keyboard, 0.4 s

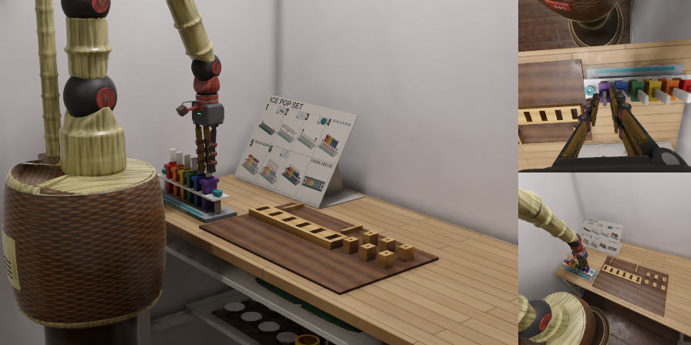R -144 615 2222, 0 100 0, -60 1 80, 22. Base. Camera 767, 0 28 96, 100 0 0

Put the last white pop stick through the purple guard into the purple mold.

> a4 r48 s4 z40
